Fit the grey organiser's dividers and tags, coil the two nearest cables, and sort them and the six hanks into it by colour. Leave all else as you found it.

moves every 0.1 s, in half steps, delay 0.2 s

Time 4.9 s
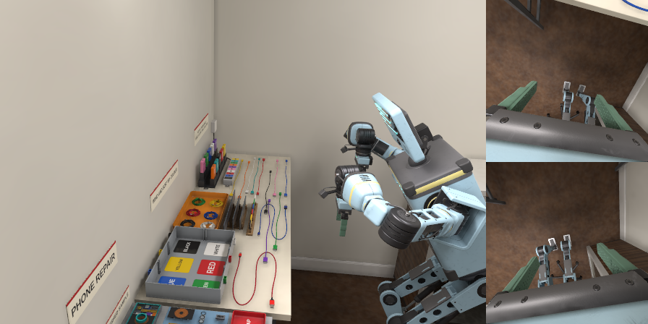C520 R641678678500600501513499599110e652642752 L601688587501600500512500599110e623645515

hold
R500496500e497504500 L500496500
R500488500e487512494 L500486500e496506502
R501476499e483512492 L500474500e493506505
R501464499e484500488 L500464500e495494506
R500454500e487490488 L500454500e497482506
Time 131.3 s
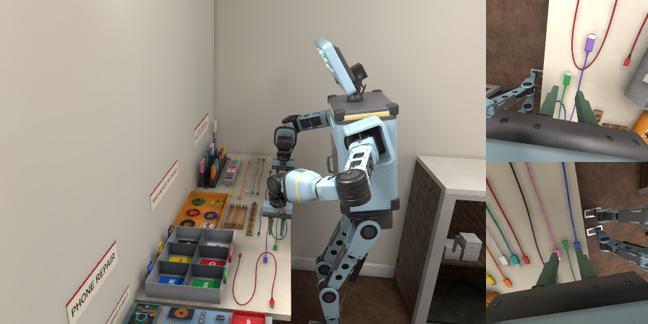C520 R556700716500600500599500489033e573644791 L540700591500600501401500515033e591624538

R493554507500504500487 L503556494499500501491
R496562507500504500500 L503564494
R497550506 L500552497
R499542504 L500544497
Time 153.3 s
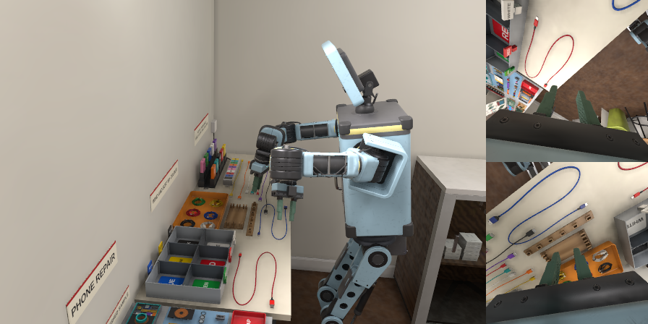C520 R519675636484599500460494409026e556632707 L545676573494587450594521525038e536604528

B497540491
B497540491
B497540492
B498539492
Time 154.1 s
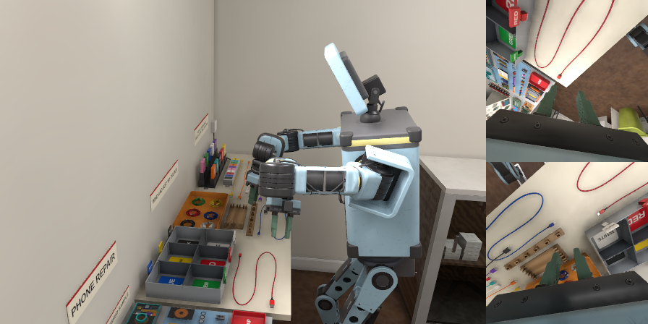C520 R515675608484599501455494411026e556632676 L538676543492587451596521521038e526604499

B498533493
B498532494
B498530494
B498528494
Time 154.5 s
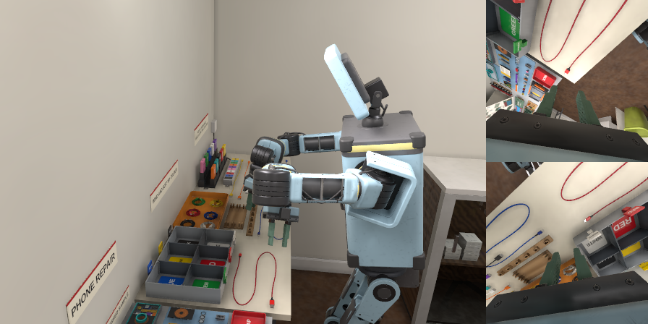C520 R513675596484599501453494412026e555632663 L534676530491587451596521519038e522604487

B498525494
B498523495
B498521496
B499519496
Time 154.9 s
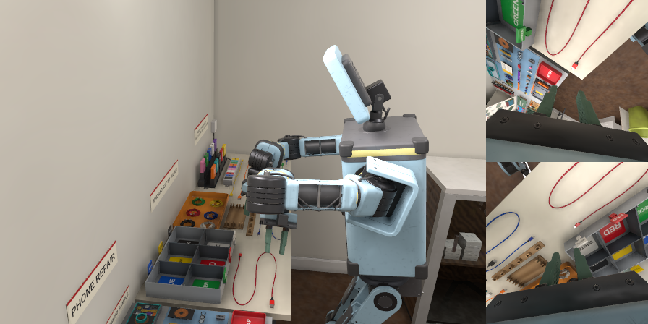C520 R512675586484599502452494413026e554632653 L532676521490587451596521517038e518604477

B499517496
B499514497
B499511498
B499508499
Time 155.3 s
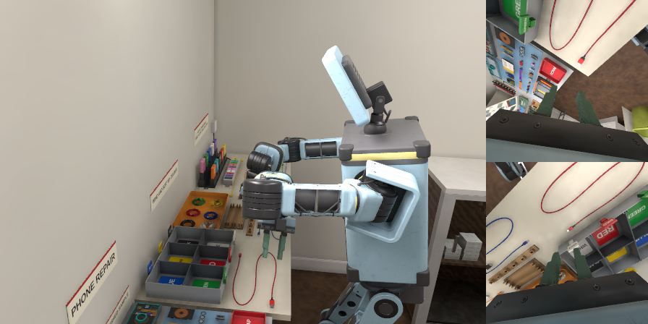C520 R510675580484599502451494413026e554632647 L530677514489587451596521516038e516604471

B500505499
hold
hold
hold
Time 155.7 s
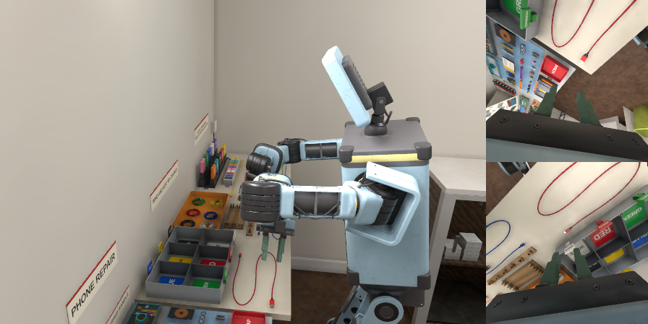C520 R510675578484599502450494413026e553632645 L529676512489587451597521516038e515604469

hold
hold
hold
hold
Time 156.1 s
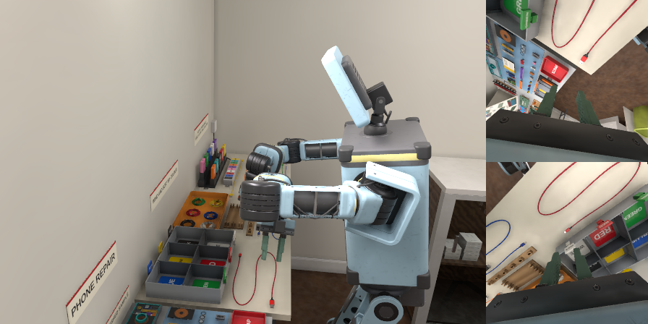C520 R510675578484599502450494413026e553632645 L529676512489587451597521516038e515604469

R500514492494530500500 L500514494500508494500
R498528485490562502500 L499528486498518490500
R499542483487574502500 L499540483496522486500
R499546486487574502500 L498546487496524486500
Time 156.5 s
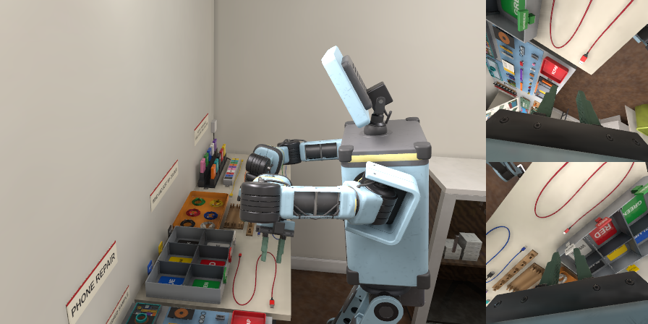C520 R510678577484599502433491427026e553635643 L529679511489587451598517509038e515605468

R500558492487574502500 L498558493496524486500
R498568496487574502500 L500566497498526487500
R500576500489574501500 L501574499496528486500
R500572500489568501500 L500572500496526486500
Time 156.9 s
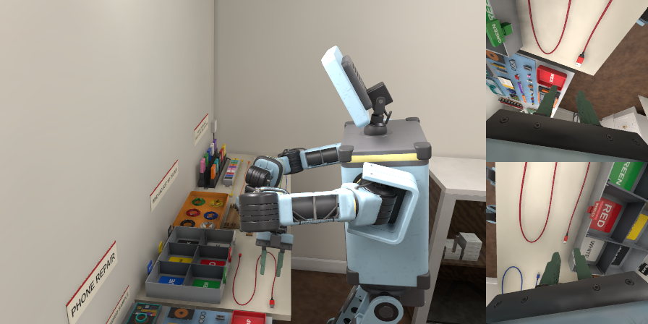C520 R509690575484599502405485474026e556646640 L529691509489587451599507491038e514613469

R501546499493542502500 L499546501498516490500
R500516500499516501500 L500516500
hold
hold
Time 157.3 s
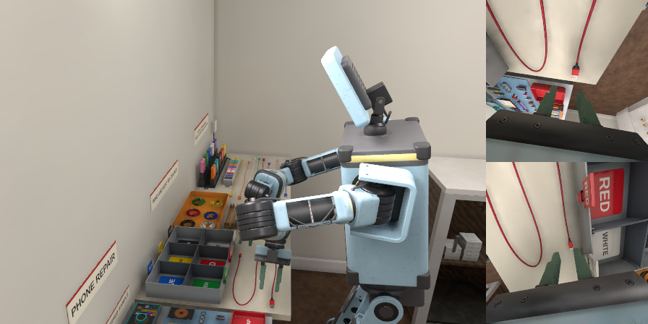C520 R509700575484599502402483507026e559653638 L529701509489586451598500478038e513618471

R489524503499500499495 L507518501501494501490
R479548508497500500493 L513536501501488501486
R479556508 L513544501500488500500
R486546506 L508540500500492500500
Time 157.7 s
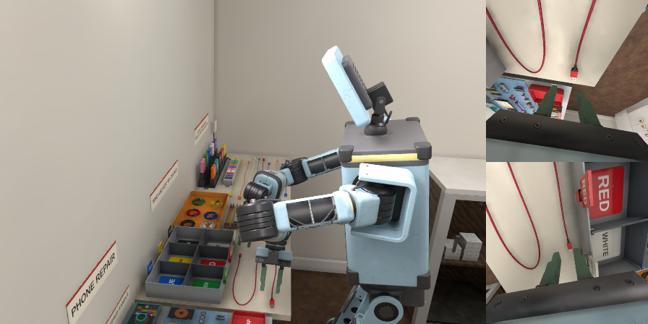C520 R507705575484599502402484508019e560655638 L530705509491587451598500483024e513621472

R494540503 L504536498
R497532500 L503532500
R499518499 L501520501
L499506501
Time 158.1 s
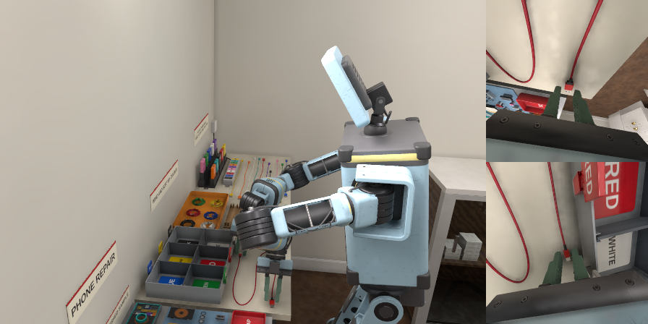C520 R505714576484599501402484508019e561658636 L532713509493587451599500486024e514626474

R500508500
hold
hold
L500502500
L499504499
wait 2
R500508500500500500481 L499504499500500500476
hold
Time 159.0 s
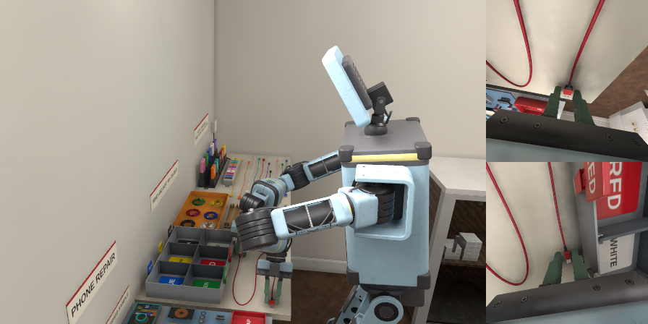C520 R505714576484599501402484508019e561658636 L532714509493587451599500486024e514627474

hold
L494504500501500501500
hold
hold
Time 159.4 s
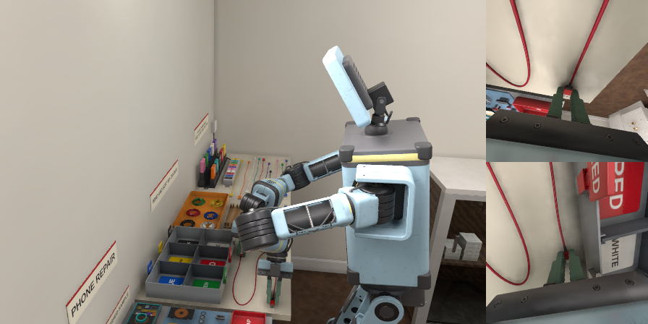C520 R506714576484599501402484507009e561658636 L532714509493587450599500486015e514627474

R507468507503484500500 L496466499
R519430512506468500500 L496428499e498450485
R525406511506462500500 L499408501e502436483
R529410513507464498500 L503410500e505444483
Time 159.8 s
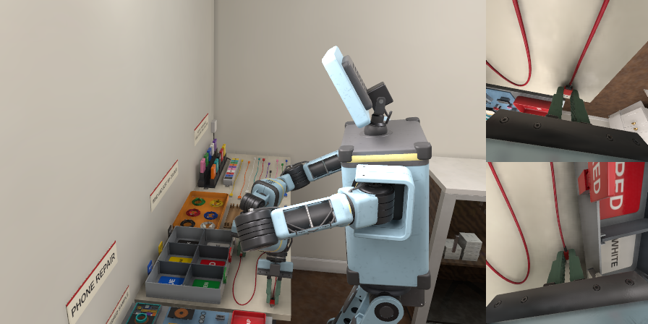C520 R507710577484599501401484499009e560655640 L531709509493587451599500486015e513622472

R528410517506464500500 L499410501499496504500e505446486
R530420524507462498500 L496418504499492507500e503452494
R529422537506462500500 L491422510499488516500
R531428547504464498500 L487430515498486523500
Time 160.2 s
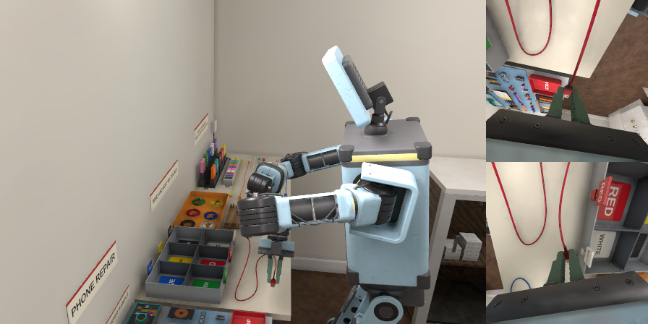C520 R513690580483599501405484472009e558645647 L531690509492587451599503488015e514610469

R531438552503466500500 L484438518500484527500e500440527
R528446555503468500500 L481446518503480530500e503434530
R527450557503470500500 L481450518506480532500
R526450555503470500500e528462555 L481450518506482532500e508448524
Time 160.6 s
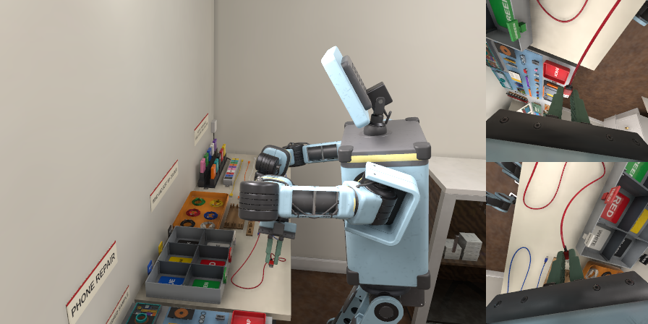C520 R520675590483598500417485447009e562638659 L528675513482585450598520499015e515598473

R527452554503470500500e531446558 L483450519509482532500e513438525
R527450554503472500500e533444556 L483452519512482532500e514446518
R527454554503472500500e537460552 L481454518513484530500e512462508
R525454552501472501500 L481452518514484529500e517454508
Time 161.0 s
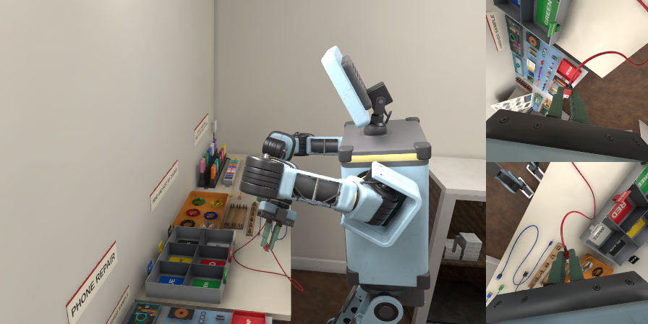C520 R525665602482598498431486429009e569628672 L524664517469582452589542514015e517587478

R525450552501472501500 L480452519517484529500e525442509
R525452552503472500500 L481452518520484529500e526450502
R525456552503472500500 L481454518521486527500
R525454550503472503500 L481452518521486527500
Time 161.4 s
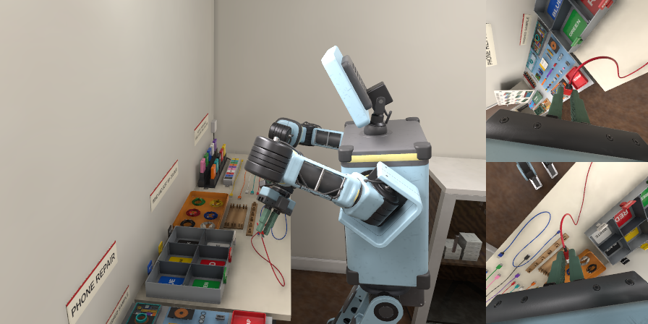C520 R531654613482598496447487416009e578622681 L520654521457579457575558531015e521576479

R525454550503472503500 L481454518523486526500
R525454552503472500500 L481454518525488526500
R524456551503474500500 L482456516527488524500
R524456551501474501500 L482456516528488523500
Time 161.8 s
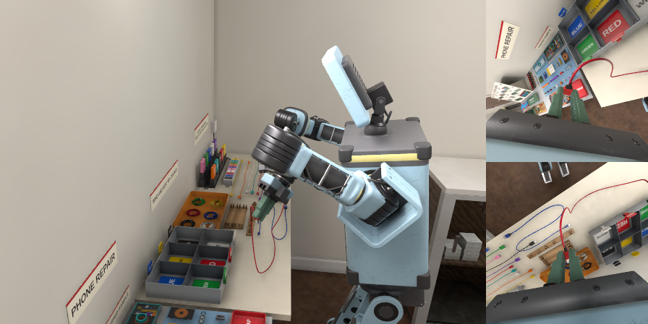C520 R537644624482598494466488407009e588617688 L516644525446576465559565548015e525572476

R525456550501474501500e552470526 L482456516529490521500
R525456550501474501500e552466523 L484454518531490520500
R524454548503474503500e546476517 L485456516533490517500e518488474
R524456548503474503500e542484513 L485456516532490515500
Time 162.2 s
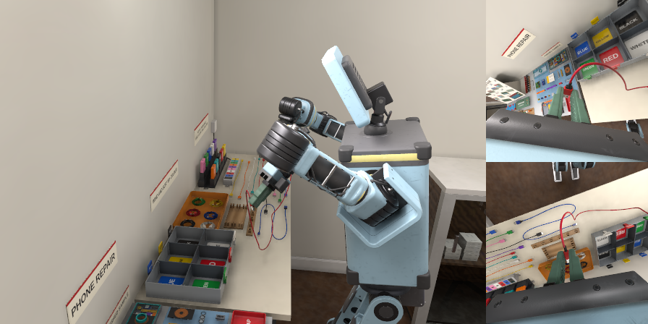C520 R542635635483598491486489402009e599612694 L512634528436573476544561566015e528569471

R524456548501474501500 L484456515533490514500
R522458550503474500500 L485458516535490512500
R521458548504474501500e537482509 L485458516536492511500
R522458547503474503500e539478508 L487456515536492511500
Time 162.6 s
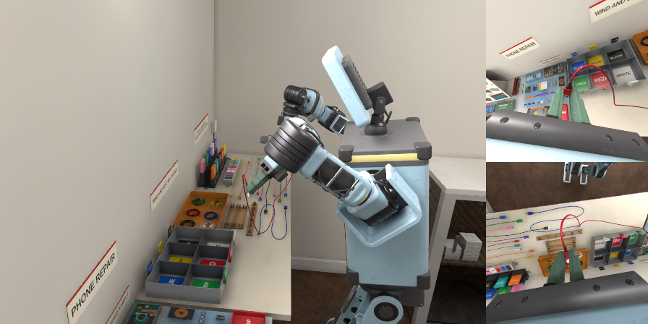C520 R548625646483598489505490401009e608609696 L509625532430570488532546583015e532568464

R522458544501472501500e534480507 L487456515536492508500
R518458540501470501500e529480504 L487458521536494508500e502516477
R509456532503468503500e514478499 L486458525533494508500
R498456520504466504500e501472496 L486460528532496510500
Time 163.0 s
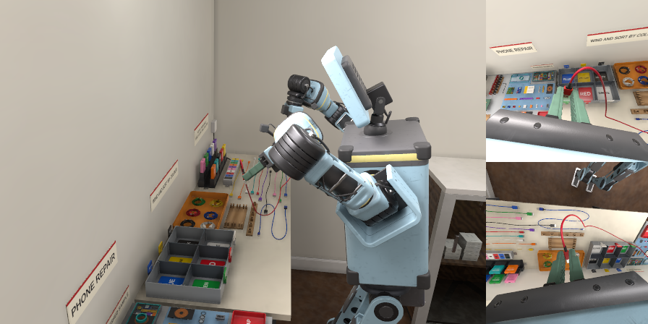C520 R553616655484598487526492404009e615605697 L506616535425567502524524594015e533570458

R488462505506464505500e491466492 L487466532526498513500
R481466491506462505500e487464491 L489470533521498513500
R472466480505462507500e477462487 L492470536515500516500
R465472474505464507500e471464485 L495478536512500516500
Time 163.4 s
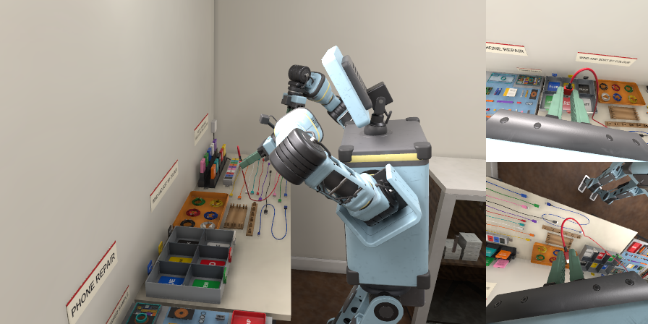C520 R552607658484598486550496414009e614597696 L503607542420559514520505598015e533570459

R460474467505464507500e464464481 L495480536508500518500
R460474461505464507500e461466478 L495480538504500520500
R457478458506464505500e458468475 L495484538504500520500
R457476458506464508500e460464472 L496482537504500520500
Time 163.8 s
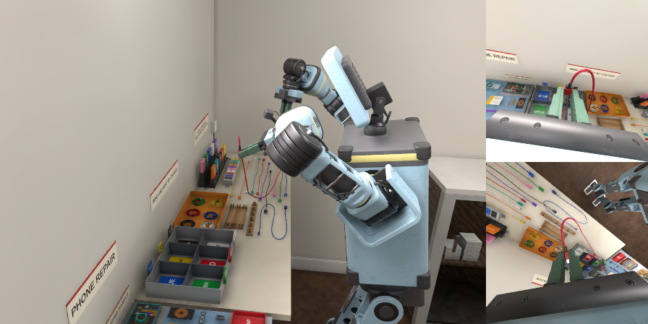C520 R544601652484598485572501431009e606590692 L502602550414547518520500598015e532567467

R455478457506464508500 L496484537504500520500e500480545
R457476458505464507500e457472470 L495484538504500520500e502476545
R457476458505462507500e463466467 L495482538504500520500
R457474458506462508500e463468464 L496480537504500520500
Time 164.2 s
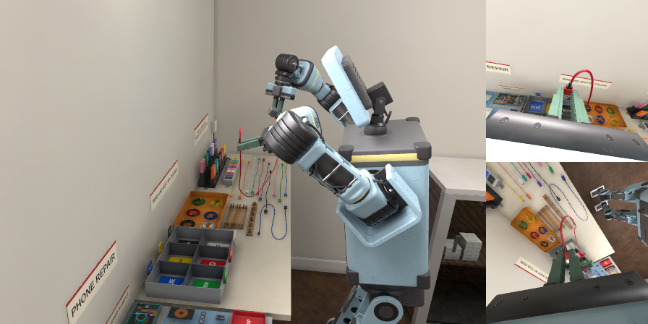C520 R535596643483597485588508453009e597583686 L501599558408534519520500598015e531562477

R455480460507464507500e454478461 L496484537504502520500
R457476458506464508500e457480461 L495482538504502520500
R457478458505464507500e465470458 L495484538504500520500
R455478460505464507500e468468455 L495484538504500520500
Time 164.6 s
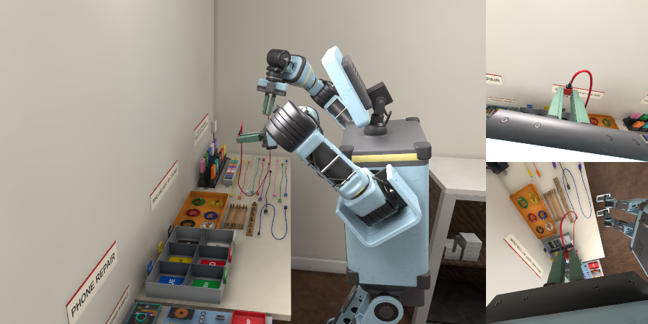C520 R525590635483597485597514479009e588577678 L500595566404519520520500598015e531560486

R457474458506464508500 L496480537504500520500
R457476458506464508500 L496482537504500520500
R457478458506464508500 L495484538504500520500
R455478460506464508500 L495484538504500520500e514488547
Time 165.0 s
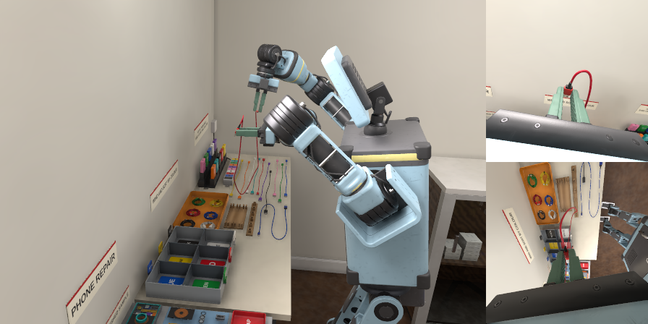C520 R516585626482597484598519507009e580572667 L499591574402505520520499598015e532559497

R458478460507464507500 L496482537502500518500e527478548
R462478458507464507500 L498482538504500517500e524482546
R465478458506464508500 L499486537504500517500e509498543
R468486461506466508500 L499492534502500513500e502506537
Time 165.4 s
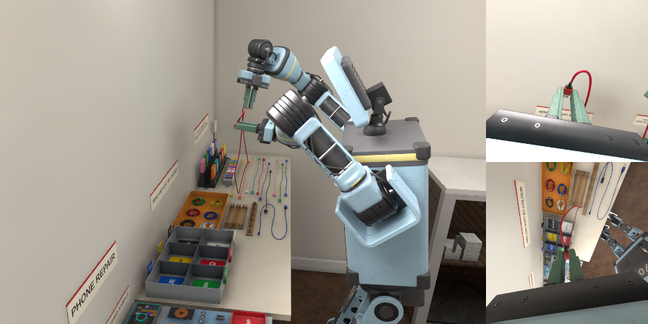C520 R507580617482597483591523534009e572569655 L498587583402490519520500598015e536556507

R480492474503478506500 L498494523e504502522
hold
hold
hold
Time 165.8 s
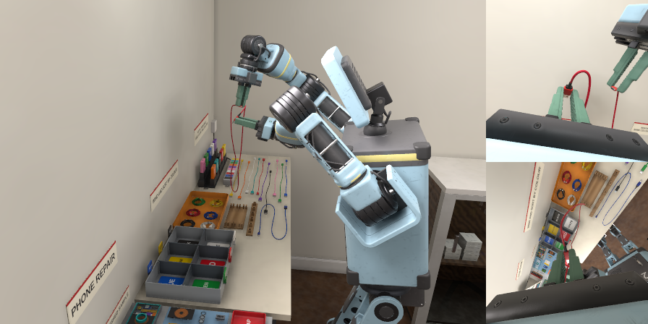C520 R501578610481597483582525552009e568568648 L497586588403483519520500598015e536557512

hold
hold
R497500500 L499502499
R499500501 L499502499
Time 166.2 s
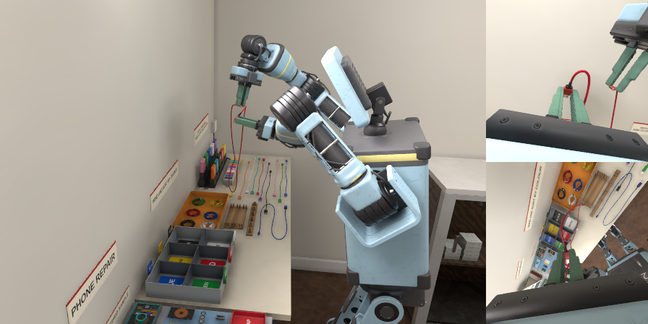C520 R501578610481597482582525552009e568568648 L498586588403483519520500598015e536557512

hold
hold
hold
hold
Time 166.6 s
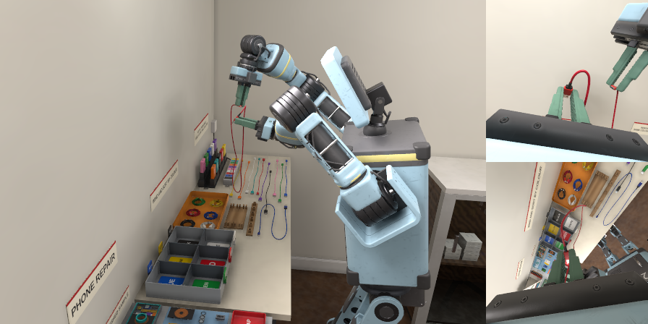C520 R501578610481597483582525552009e568568648 L497586588403483519520500598015e536557512

R490496481503484503500 L501498517502500504500e514492521
R482490463506470505500 L503496532502500507500e525490541
R482490454507464507500 L505496537500500506500e522494541
R486494455507464507500 L505504537500500503500e511506539
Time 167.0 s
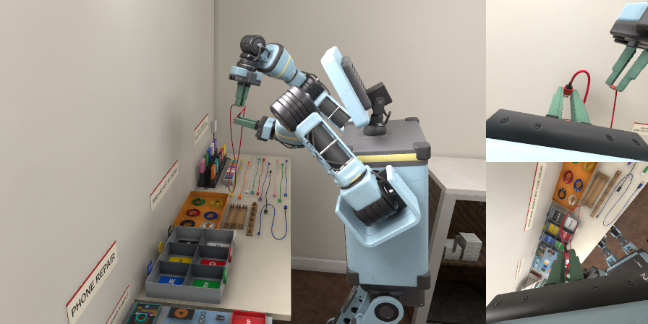C520 R500577608481597482577526559009e567567643 L498585591404481519520499598015e539556516

R491492454509464508500 L506502538e510506536
R492494455509464508500 L508502536e509508535
R498498458507464507500 L507504534e504510528
R506498457506464505500 L506504532
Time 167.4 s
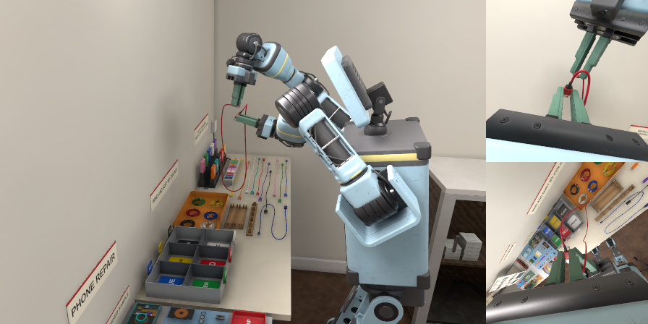C520 R497575598481597483557525578009e564566633 L499586599404479519519499598015e541557524

R519504464506464505500 L506508527
R538500467506462508500 L505500521
R558504477506462508500e521490551 L503504511
R576510482506464505500e529488561
